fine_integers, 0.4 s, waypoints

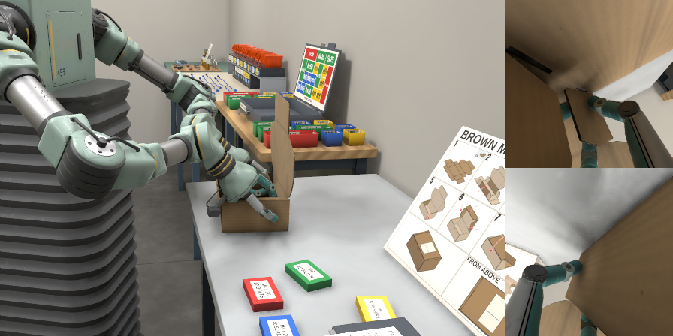R 591 -51 43, 66 23 -72, -29 96 4, 4, tips 0 -19 144, 5 3 141, -6 3 140. L 544 150 27, 68 21 -70, -27 96 3, 0, tips 0 7 145, -1 -6 143, -10 -5 146. Base. Camera 703 -1127 478, -14 95 -29, 99 15 2
59055,-5148,4254,-3225,23608,1917,422,0,-1862,14377,474,253,14072,-564,292,14032,54419,15018,2673,-3122,23278,1691,0,0,655,14466,-79,-617,14290,-957,-462,14642,0,0,0

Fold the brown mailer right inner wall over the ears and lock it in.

59170,-5276,4222,-3218,23597,1865,2937,0,-3620,14157,-1510,-883,12320,1331,-709,12490,54295,15243,1936,-3165,23365,1725,3233,0,-1786,12789,-2423,1373,11874,2371,1400,11694,0,8,5
